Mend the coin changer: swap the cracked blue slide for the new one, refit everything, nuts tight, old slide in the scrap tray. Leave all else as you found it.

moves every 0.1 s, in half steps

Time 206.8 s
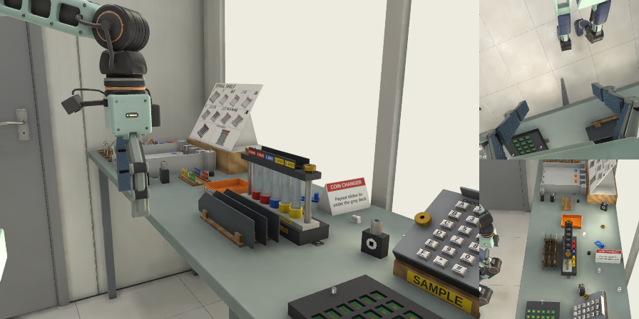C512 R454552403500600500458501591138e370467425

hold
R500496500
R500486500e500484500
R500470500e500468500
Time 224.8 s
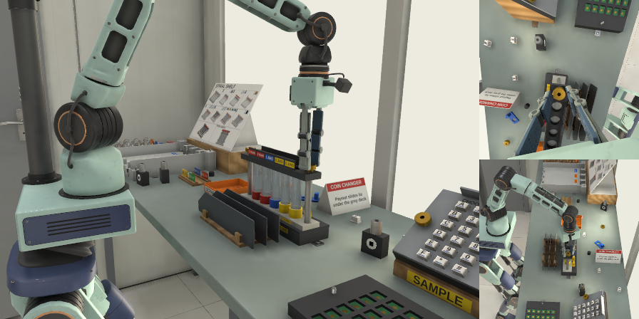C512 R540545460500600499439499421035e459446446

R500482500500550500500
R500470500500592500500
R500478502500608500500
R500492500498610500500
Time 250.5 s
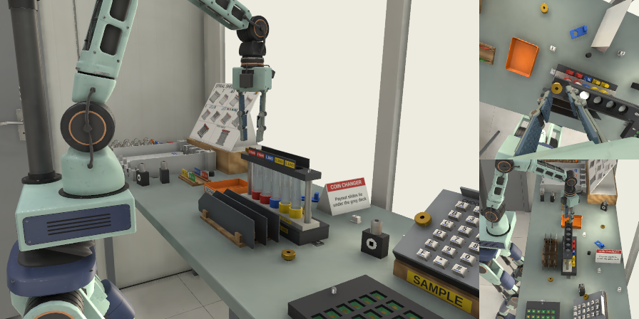C512 R509538516501600499588499453035e441439467

R496502514500522500500
R500500498
hold
R500500500
hold
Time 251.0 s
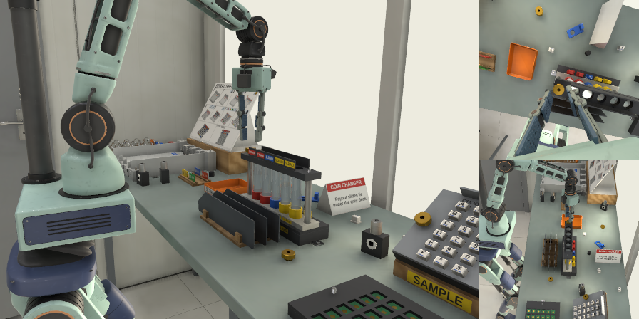C512 R509539516501600499586499449035e442439467

hold
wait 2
R500516500
R500532500
R500532500
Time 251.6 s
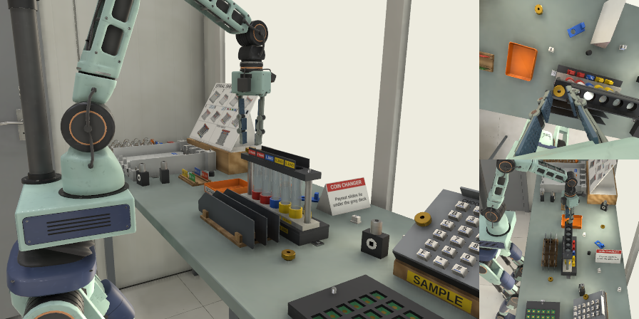C512 R509542516500600499586499449035e443440468

R500522500
R500512500
hold
hold
hold
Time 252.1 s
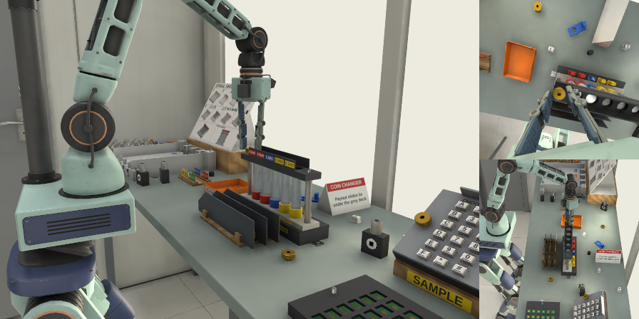C512 R509545516501600499586499449035e444440468

hold
R500500500500500500465
hold
hold
hold
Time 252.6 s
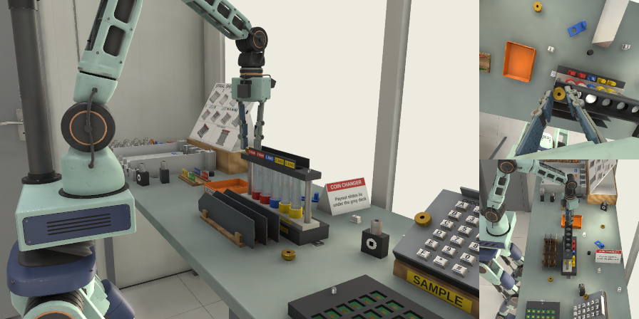C512 R509545516501600499586499449029e444440468

hold
hold
R500500500502474500500
R500500500502428500500
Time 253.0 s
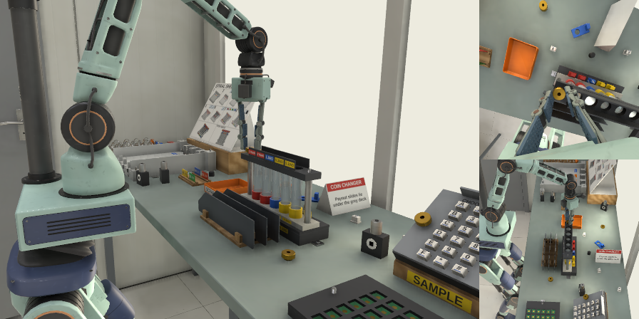C512 R509545516501600500593499464029e444440468

R500500500500396500500
R500500500500388500500
R500500500500386500500
R500500500500386500500
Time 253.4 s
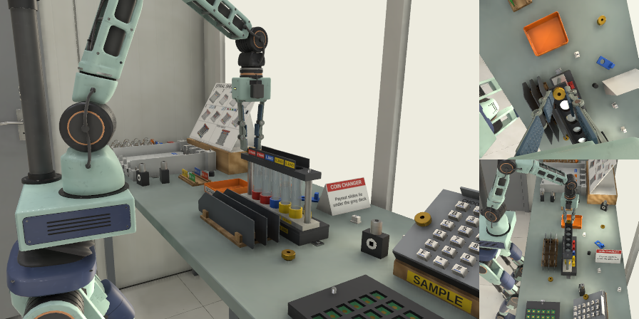C512 R509545516501600500589499546029e445440467

R500500500500386500500
R500500500500384500500e512504486
R500500500500386500500
R500500500500386500500
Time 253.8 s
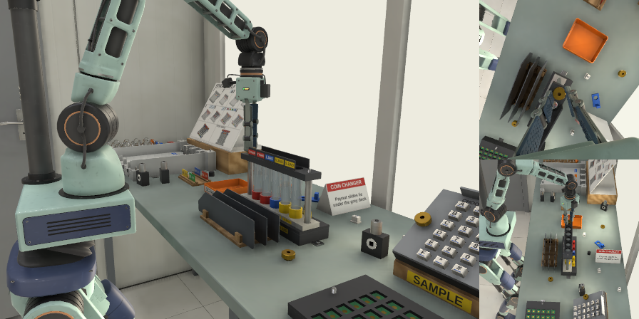C512 R509545516500600500521500598029e447441464

R500500500500386500500
R500500500500386500500
R500500500500386500500
R500500500500386500500
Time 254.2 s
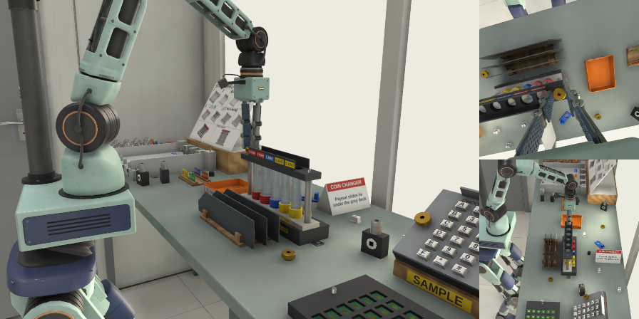C512 R509545516500600500439500579029e448441462

R500500500500386500500e514504482
R500500500500386500500
R500500500500384500500
R500500500500386500500
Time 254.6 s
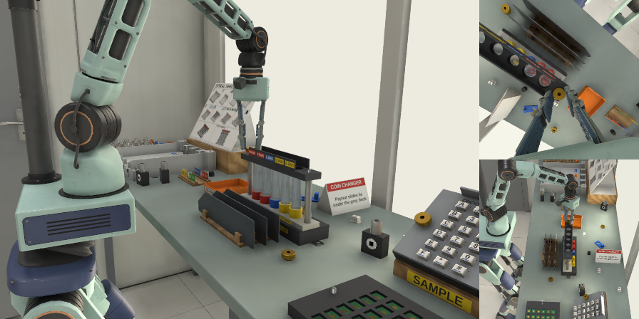C512 R509545516500600499400500504029e451442459

R500500500500386500500
R500500500500386500500e521508477
R500500500500384500500
R500500500500384500500
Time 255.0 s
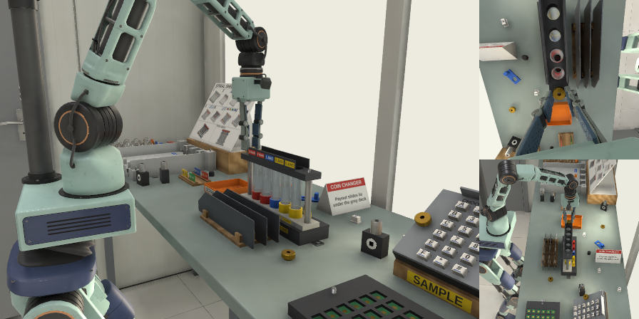C512 R509545516501600499432500426029e455444454

R500500500500386500500
R500500500500386502500
R500500500500410502500
R500500500500456500500
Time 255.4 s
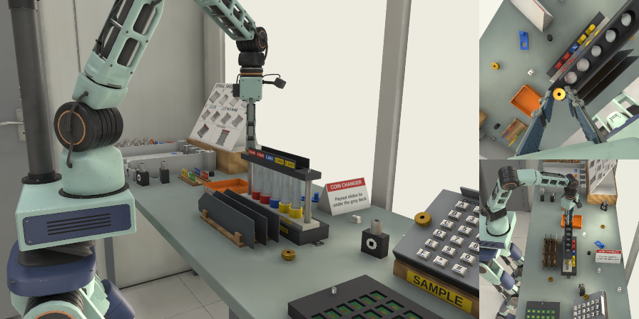C512 R509545516501600499497499400029e461447449

hold
hold
R500500500500500500510
R500500500500500500506
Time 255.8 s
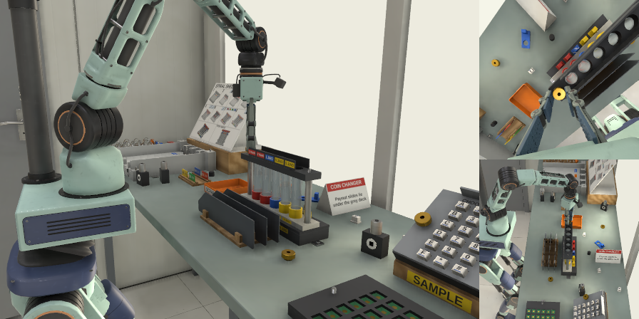C512 R509545516501600499499499400033e461447448

hold
hold
R500498500
R500482500e498500494
R500468500500508500500
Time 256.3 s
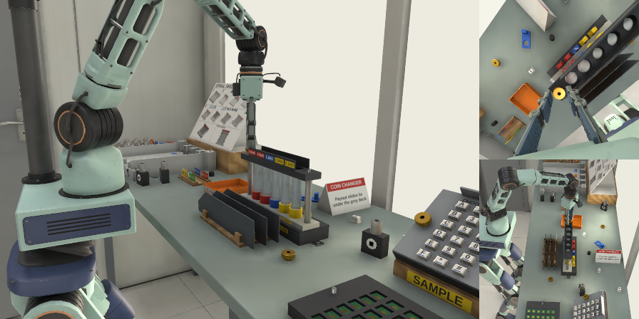C512 R509544516501600499499499400035e460447448

R500476500500548500500
R500492500500592500500
R500500502500610500500
R500500500500612500500
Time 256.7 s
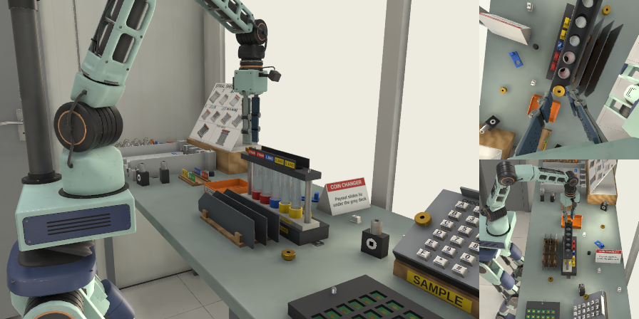C512 R509541516501600499445500417035e455444453

R500500500500616500500
R500500500500614500500
R500500500500614500500
R500500500500614500500e488496512
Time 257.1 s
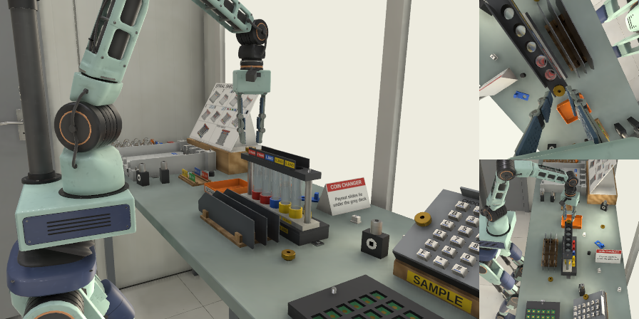C512 R509540516500600499401500489035e450442458

R500500500500614500500
R500500500500616500500
R500498500500614500500
R500500500500614500500
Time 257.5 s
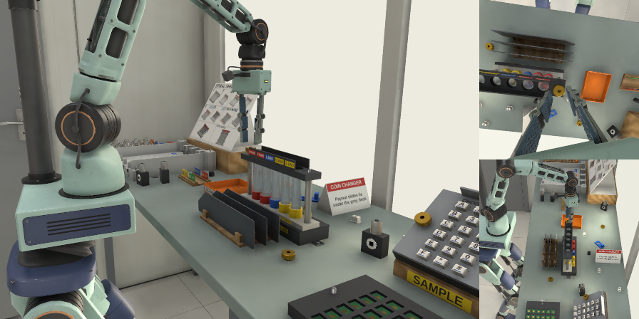C512 R509540516500600500428500569035e447441461

R500500500500614500500
R500500500500614500500
R500500500500612500500
R500500500500614500500
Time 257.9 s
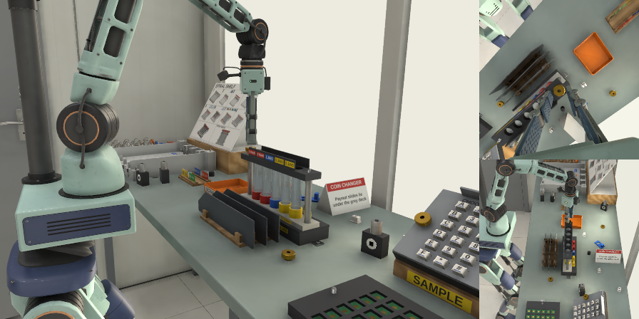C512 R509540516500600500506500600035e445440463

R500500500500616500500e498500504
R498500500500616500500
R500500498500616500500
R500500502500616500500
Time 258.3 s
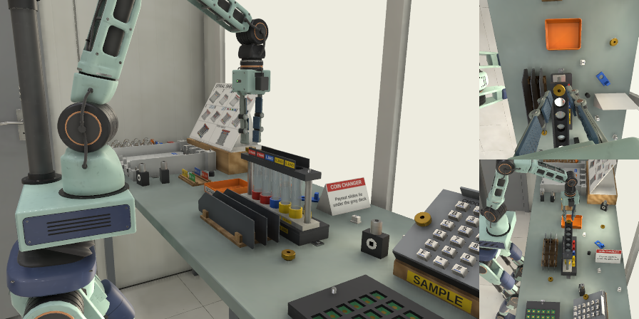C512 R509540516500600500580500559035e444440465

R500500502500616500500
R500500500500614500500
R500500500500612500500
R500504500500606500500
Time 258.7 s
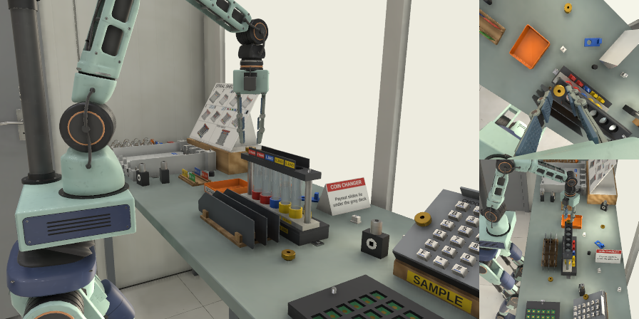C512 R509540516500600500597500477035e443440467

R500518500500568500500
R500532500500524500500
R500524500
R500508500
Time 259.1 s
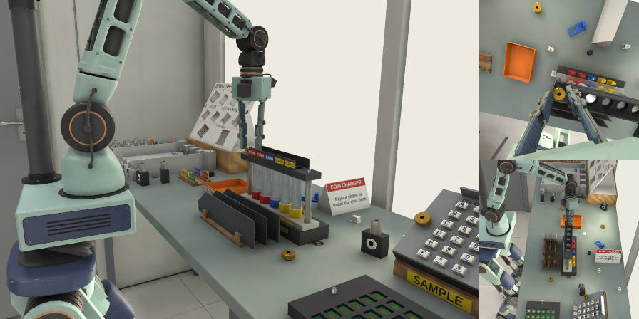C512 R509545516500600500586500449035e444440468

hold
hold
R500500500500500500465
hold
